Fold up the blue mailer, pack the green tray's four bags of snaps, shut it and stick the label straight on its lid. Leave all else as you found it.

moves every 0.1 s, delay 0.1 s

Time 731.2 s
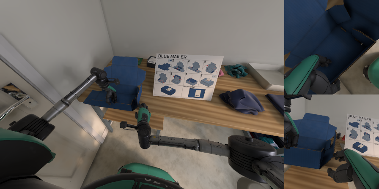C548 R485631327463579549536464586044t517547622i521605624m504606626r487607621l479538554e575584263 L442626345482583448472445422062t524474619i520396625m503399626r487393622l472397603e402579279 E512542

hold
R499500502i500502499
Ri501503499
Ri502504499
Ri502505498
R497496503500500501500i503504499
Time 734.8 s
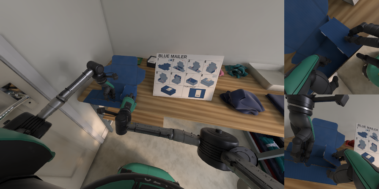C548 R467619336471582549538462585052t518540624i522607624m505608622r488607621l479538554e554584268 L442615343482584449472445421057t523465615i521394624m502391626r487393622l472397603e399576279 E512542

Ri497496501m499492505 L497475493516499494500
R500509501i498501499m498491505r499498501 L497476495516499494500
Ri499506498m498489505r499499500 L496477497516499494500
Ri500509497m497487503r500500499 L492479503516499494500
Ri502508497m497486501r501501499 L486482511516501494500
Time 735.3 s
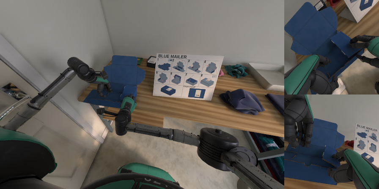C548 R467619336471582550538461584045t517547622i519604625m504609627r487606622l479538554e554584268 L441602340492596475470473408057t523465615i521394624m502391625r487393622l472397603e387572266 E512542

Ri502501500m497490500 L482485518516501495500
Ri501497501m496491500r500501500 L479487522516502495500
Ri500496502m497490500 L478488524517502494500
Rm497487501 L477488525517502494500
Rm497484501r500499501 L481491520513501496500
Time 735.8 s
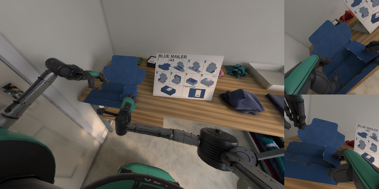C548 R467620336471582550537462584047t517547622i521607623m504610625r488607621l479538554e554584268 L434594348501600501467501406057t523465615i521394624m502391625r487393622l472397603e383572255 E512542

Ri500498501m498481502r500498501
Ri500496501 L498500503
Ri500494502m498483503r500498501
Ri500493502m498485503 L500501501
Rt500502498i500492503m498486504 Lt504498500i500498499
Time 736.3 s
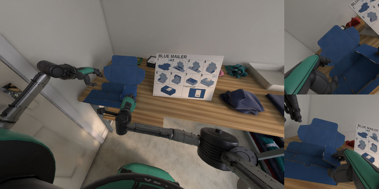C548 R467620336471582550537462585045t517547622i521605624m504609624r488607622l479538554e554584268 L428591355506599516466517407057t523465615i521394624m502391625r487393622l472397603e384574252 E512542

Rt500502497i500491502r499500499 Lt523486498i502488494m500492499r500497499
Lt538469488i504473484m501482495r499488496l497495497
Rt500503497i500497501m498484503r499502498 Lt536454474i505466476m502464483r497476488l493488492
Rt501506496i500505499m498484502r500501499 Lt514448463i504472477m502466480r496473483l490484486
Lt493459468i503485485m502481487r497481487l491486486
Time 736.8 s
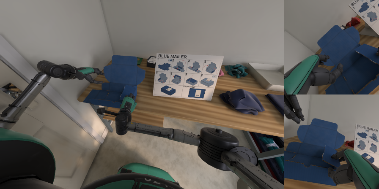C548 R467619336471581550537461584040t517549619i521600626m504607626r487606621l479538554e554584268 L428591355506599516466517407050t561436605i524373613m503370619r486380617l469392600e384574252 E512542

Rt499496504i500505498m500499499r501500501 Lt490478483m501491491r498490492
Rt499494506i499507497m500497499 Lt496493494i501498497m500496496
Rt500493507i499508497m500494500 Lt501501501i499515508m500507505r500503501
Rt500496503i499508496m499490501r500498501 Lt502503503i497539511m500534517r502520510l501507504
Rt500500499m498485503r500496502 Lt504505503i497551504m501556512r503543510l504527510
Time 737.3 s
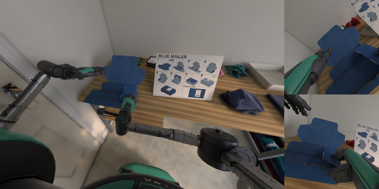C548 R467620336471582550537462585048t516546623i521607624m505611623r488609621l479538554e554584268 L428591355506599516466517407026t559397574i526364605m504349605r483361604l460380589e384574252 E512542

Rt500502498i500499500m497486504r500495502 Lt504505504i498538494m501551501r503548500l507544506
Lt504504503m500530494r502537492l506538496
Li500506497r501518493l503522493
Li500503498m500505496
Ll501503498
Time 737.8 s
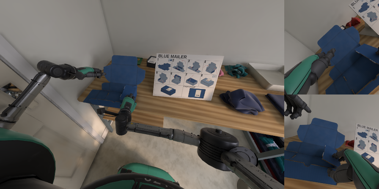C548 R467620336471582550537462585046t517547622i520605624m505609625r488607622l479538554e554584268 L428591355506599516466517407000t564404579i523417606m505413614r487419606l468428593e384574252 E512542

Ri502501500m499495501r500501499 Lt503511507m500502498
Rm498493502 Lt501510506
Ri503502499m498491502r500501498 Lt514520508
Rm497487503 Lt529539507
Ri500501499m496484503r499498500 Lt528541506
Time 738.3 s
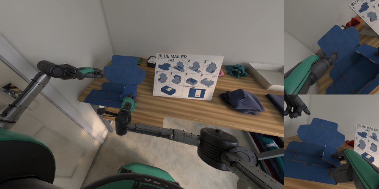C548 R467620336471582550537462585047t517547622i522606624m505610624r488608621l479538554e554584268 L428591355506599516466517407000t569415587i523419605m505416611r487421606l469431591e384574252 E512542

Ri499505498m496483503r500499501 Lt518546504
Ri497508497m495483503 Lt504546505
Ri497508496m496482503 Lt499544502
Ri499500500r500500501 Lt496541497
Ri501496502m497481502 Lt491540494
